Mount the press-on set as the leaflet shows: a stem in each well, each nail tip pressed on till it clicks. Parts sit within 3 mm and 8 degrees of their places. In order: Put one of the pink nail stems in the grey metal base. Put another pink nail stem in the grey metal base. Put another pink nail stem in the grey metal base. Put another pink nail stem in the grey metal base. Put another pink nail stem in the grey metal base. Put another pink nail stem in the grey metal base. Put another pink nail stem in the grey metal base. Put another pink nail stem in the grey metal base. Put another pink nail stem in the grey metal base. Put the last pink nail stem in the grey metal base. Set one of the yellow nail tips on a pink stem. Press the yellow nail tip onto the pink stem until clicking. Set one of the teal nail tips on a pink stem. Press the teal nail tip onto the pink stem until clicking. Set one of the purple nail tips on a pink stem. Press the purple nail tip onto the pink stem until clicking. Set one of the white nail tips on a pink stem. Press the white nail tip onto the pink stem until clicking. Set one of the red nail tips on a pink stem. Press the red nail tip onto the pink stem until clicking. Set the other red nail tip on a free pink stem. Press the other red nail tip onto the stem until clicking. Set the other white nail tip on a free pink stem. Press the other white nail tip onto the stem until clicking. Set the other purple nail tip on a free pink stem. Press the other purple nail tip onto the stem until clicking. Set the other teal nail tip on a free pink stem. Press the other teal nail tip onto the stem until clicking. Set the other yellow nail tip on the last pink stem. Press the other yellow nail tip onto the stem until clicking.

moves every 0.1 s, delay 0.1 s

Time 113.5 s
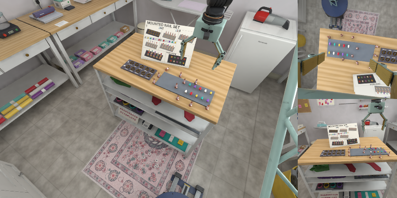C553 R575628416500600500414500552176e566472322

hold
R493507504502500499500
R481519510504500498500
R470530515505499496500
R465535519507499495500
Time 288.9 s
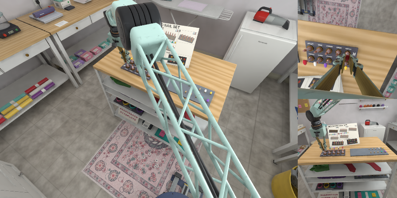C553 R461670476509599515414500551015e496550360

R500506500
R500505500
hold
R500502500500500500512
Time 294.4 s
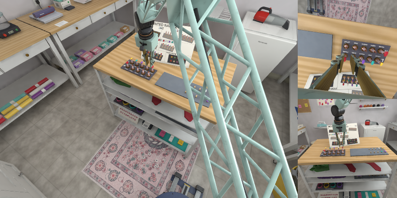C553 R508662458508598517414498551026e522511351

R551500475
R550500476
R550500476
R550500475
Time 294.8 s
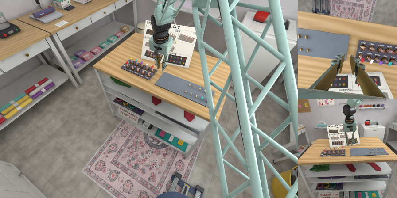C553 R529662447508598516414499551026e534501347

R550499475
R550499476
R550500476
R550500475
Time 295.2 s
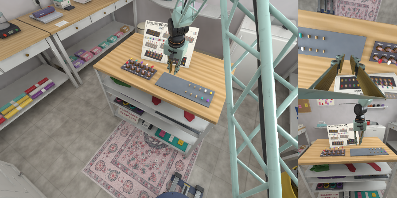C553 R549662437508598516414499551026e546494343

R550500475
R550499476499500499500
R550500475
R550501476
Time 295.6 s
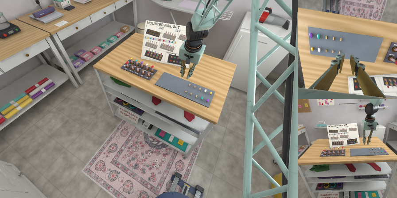C553 R570662427508598516414499551026e559488339

R550500475
R550500475
R549503476
R545508478
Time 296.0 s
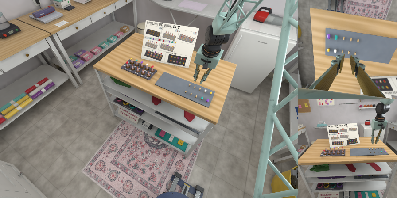C553 R591662416508598516414499551026e572484334

R534517483
R521524489
R509524496
R503518499
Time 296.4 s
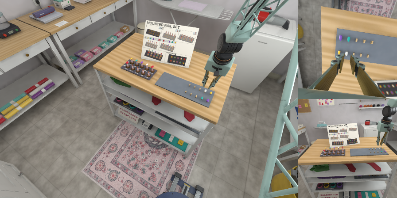C553 R604671410508599515414499551026e583488335

R500508500
hold
R500500500
hold
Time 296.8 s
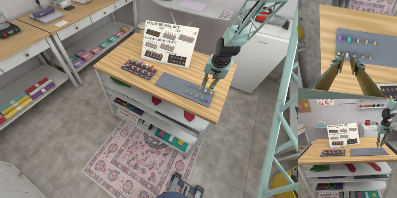C553 R604673410509598515414500551026e583490337

hold
R501507500
R501513500
R501516500
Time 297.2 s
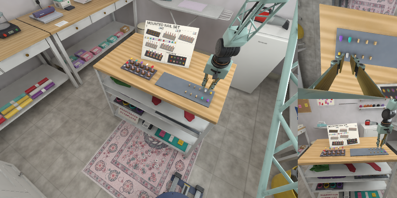C553 R604675410509599515414500551026e583490337

R501514500
R500511500
R500509500
hold
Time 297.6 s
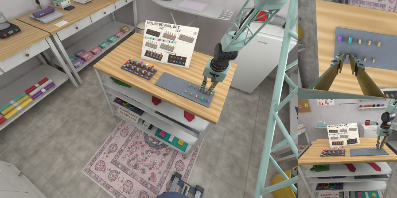C553 R604681410509599515414500551026e584494340

hold
hold
R500500500500500500474
hold
hold
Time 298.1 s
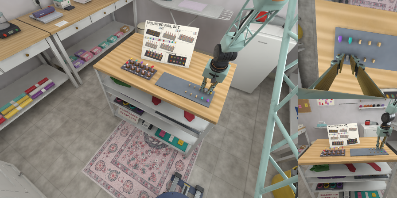C553 R604681410509598515414500551026e584495341

hold
hold
hold
R500482500
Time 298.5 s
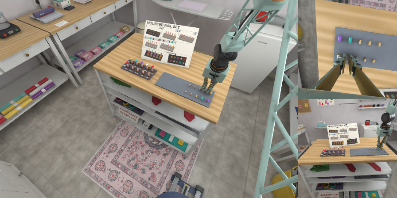C553 R604681410509598515414500551011e584495341

R498464501
R488452504
R477458510
R463473517
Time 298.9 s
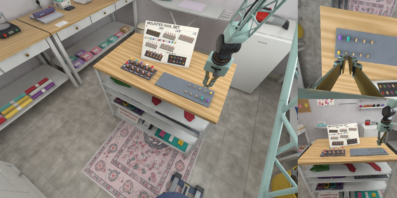C553 R601667411509598516414499551011e581487335

R453487522
R447498525
R446500525
R446500524
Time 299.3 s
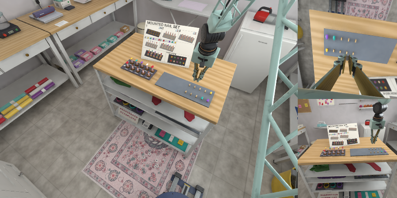C553 R582661420510599514414501551011e569485335

R446501524
R446501524
R447500524
R447500524
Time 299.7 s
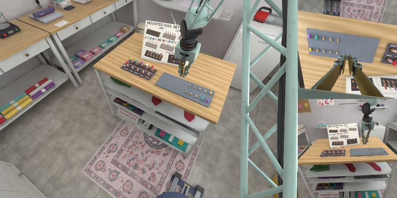C553 R560661430510599514414501551011e555489339

R447501524
R447501524
R447500523
R447501524
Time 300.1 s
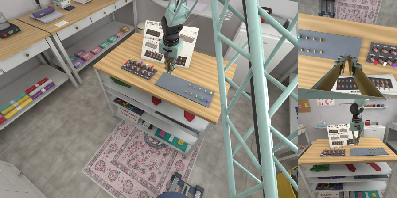C553 R538661440510599514414501551011e542495344

R447500524
R447501524
R447500524
R447500524
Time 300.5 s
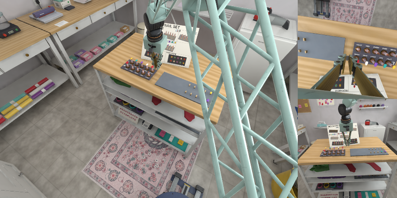C553 R513661451510599514414501551011e526506348

R447501524
R447501524502500501500
R448501524
R447500524
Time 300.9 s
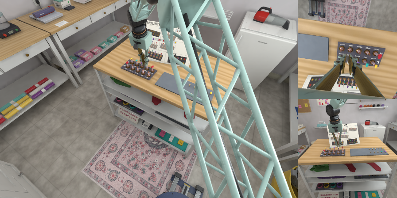C553 R491661461510599514414501552011e513517352

R449502524
R457506520
R467511516502500501500
R481514510
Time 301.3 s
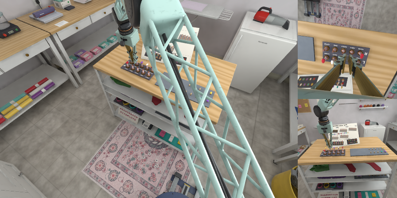C553 R473663469510599514414502552011e503532356

R492514505
R499509501
R501503500
hold
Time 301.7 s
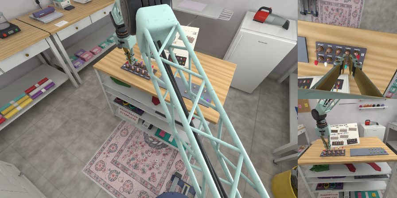C553 R471667470509598515414500552011e501535357

hold
hold
hold
R501506500
R501511500
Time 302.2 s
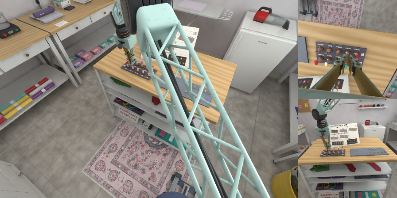C553 R471667470509598515414500552011e502535357

R500513500
R500509500
R500506500
R500505500
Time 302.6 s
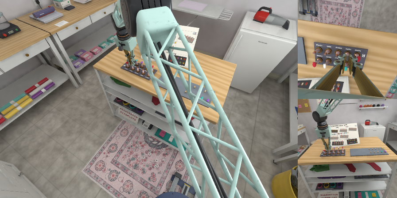C553 R471671470509598515414500552011e501537358

hold
R500502500500500500515
hold
hold
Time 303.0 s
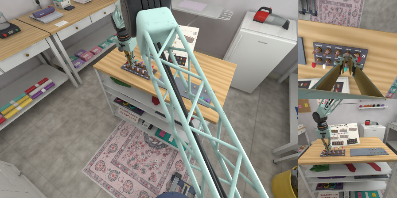C553 R471672470509598515414500552013e501538358

hold
hold
hold
hold
R501493501
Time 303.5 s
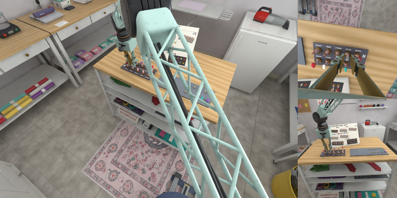C553 R471672470509598515414500552026e501538358

R502487503
R505486507
R506492509
R505497507
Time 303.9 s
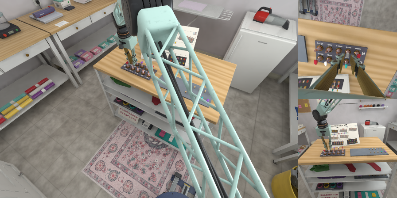C553 R473668472509598515414500552026e502537358

R502499503
hold
R500501500500500500474
hold
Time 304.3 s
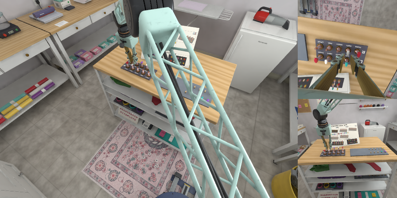C553 R473667473509598515414500552026e503538359

hold
hold
hold
hold
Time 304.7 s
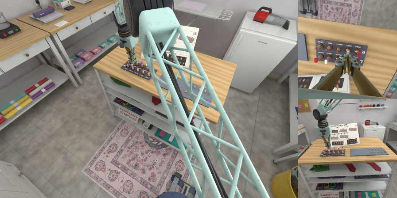C553 R473667473509598515414500552000e503538359

hold
R500503500
R500506500
R500507500
R500504500
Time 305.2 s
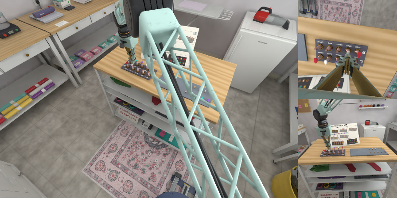C553 R473669473509599515414500552000e503539359

hold
hold
hold
R500505501
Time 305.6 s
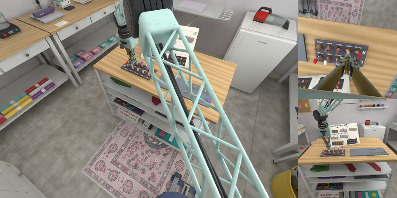C553 R473669473509598515414500552000e503539359

R500507501
R500509501
R501511500
R501511500
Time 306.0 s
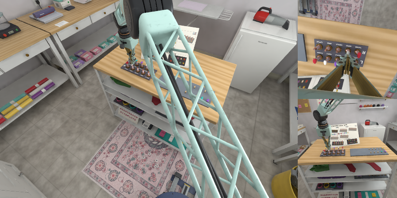C553 R473669474509599515414500552000e503540360

R500510500
R500506500
R500502499
R500501499
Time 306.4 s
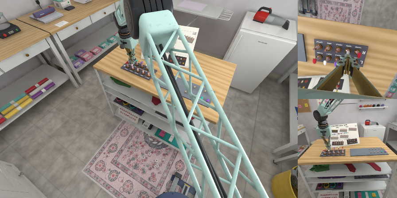C553 R473669474509599515414500552000e503539359

hold
hold
R507487496500500500520
R516476490
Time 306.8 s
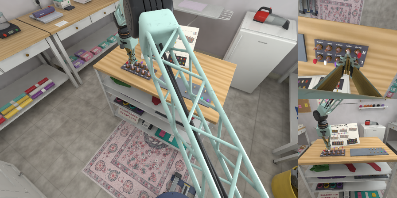C553 R473669473509598515414500552000e503539359

R531475480
R542489472499500501500
R549499468
R550499468498500500500
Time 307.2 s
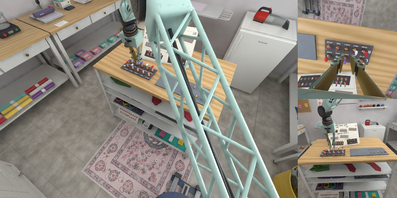C553 R485663466508598516414499551026e510523354

R549499468
R550500468497500500500
R550499468
R550499468
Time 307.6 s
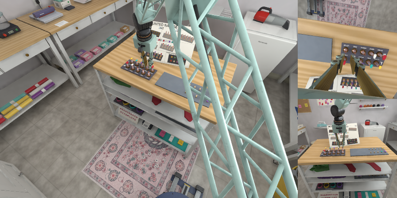C553 R508662451507599516414498551026e525504347

R549500468497501499500
R549500468
R549500469497500500500
R549500468
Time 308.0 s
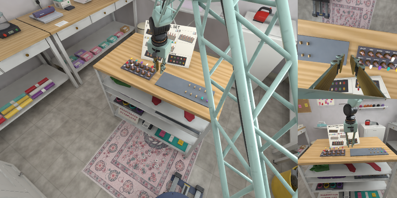C553 R526662439507599515414498551026e534496343

R550500469497500499500
R549500468497500499500
R549500468
R550500468497501500500
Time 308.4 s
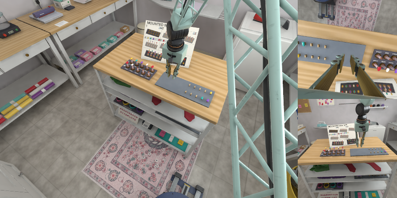C553 R548662424506599513414499551026e550487337

R549500469
R549500469
R550500468498500499500
R550500468
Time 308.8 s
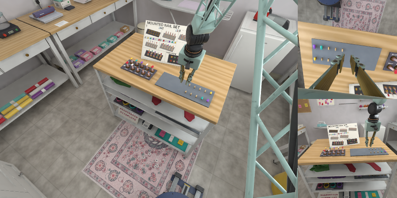C553 R566662413505599512414498551026e559483334

R549501468498500500500
R549500468
R549501469498500499500
R546506470497500499500
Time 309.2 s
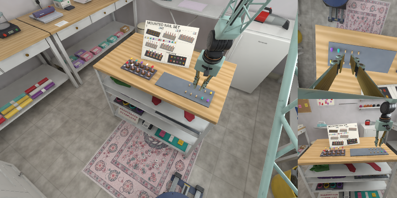C553 R589662398504599512414498551026e577478327

R535516477
R523525485
R510526493
R504519498
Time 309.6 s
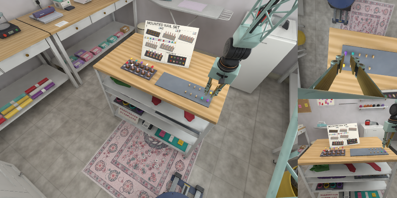C553 R602670389504599509414499551026e585482329

R500509500
hold
R500500500
hold
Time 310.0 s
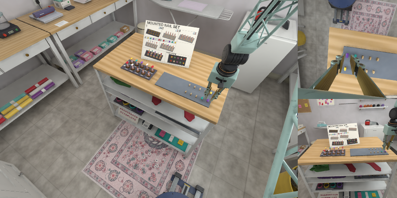C553 R603673389505599509414500551026e585483331

hold
R501506500
R501513501
R501517501
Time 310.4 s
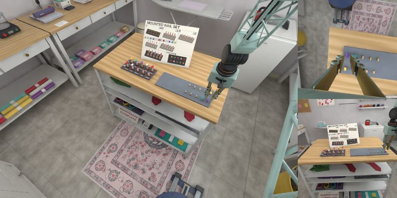C553 R603674389505599509414500551026e585484331

R500515500
R500511499
R500507500
R500503500
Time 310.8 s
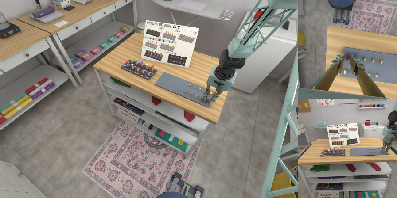C553 R603680389505599509414500551026e586488335

hold
hold
R500500500500500500474
hold
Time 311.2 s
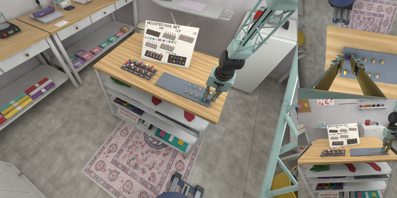C553 R603681389505599509414500551026e587489335

hold
hold
hold
hold
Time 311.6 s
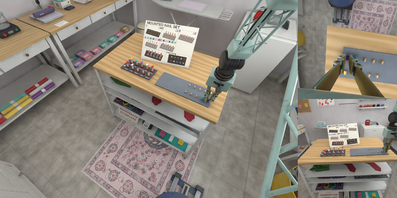C553 R603681389505599509414500551012e587489335

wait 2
R500483500
R498466501
R489453505
R479457513
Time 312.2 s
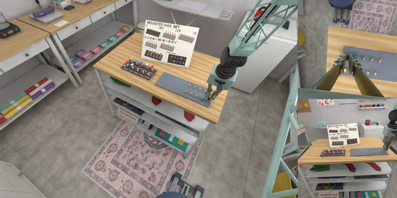C552 R602672390505599510414500551012e584481329

R467472521
R457486527
R452498531
R451500530
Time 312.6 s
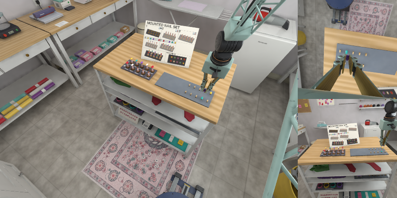C553 R591661397506599509414500551012e575478327

R451501530
R451501530
R451500530
R451500530
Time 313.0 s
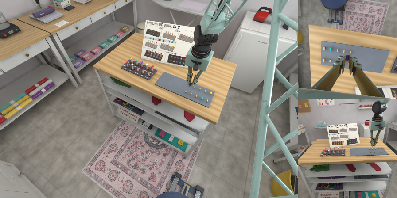C553 R568661411507599508414502551012e558483334

R451501531
R451500530
R452501530
R451500530
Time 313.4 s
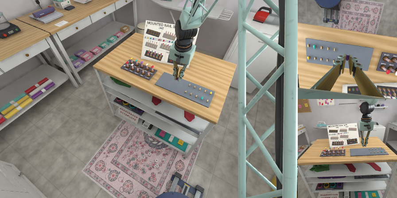C553 R550661422506600507414502551012e549488338

R451501530
R451501530
R452501530
R452500531
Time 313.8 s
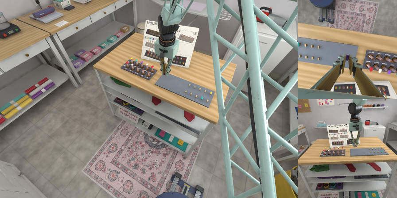C553 R528661436506600507414502551012e534498345

R452500530
R452501531502500501500
R452501530
R452501531
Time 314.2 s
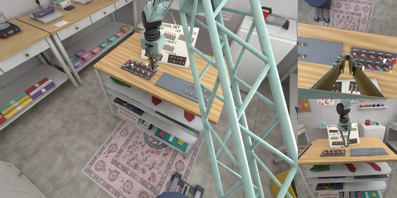C553 R508661448506600507414502551012e523509350

R452501530502500501500
R454502529
R461506524
R470510519
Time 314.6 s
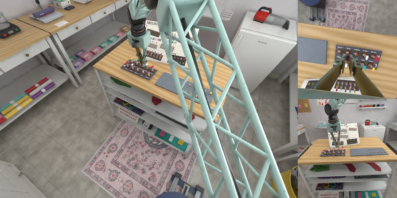C553 R488661460506600507414502551012e512523355

R483514512
R493514505
R500509501
hold
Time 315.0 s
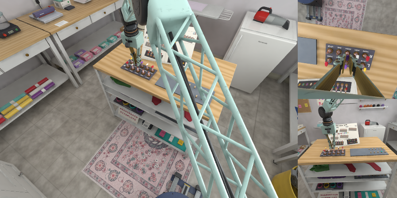C553 R482666464506599508414501551012e509529357

hold
hold
hold
R501506500
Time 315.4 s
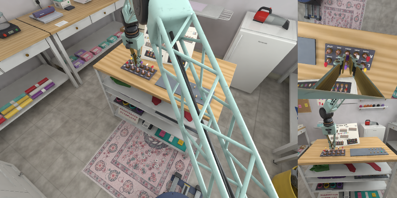C553 R482667464505599509414500551012e510528357

R501511500
R501513500
R500510500
R500506500
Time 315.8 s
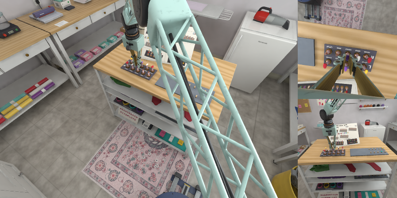C553 R482670464506599508414500551012e510530358

R500504500
hold
R500502500500500500514
hold
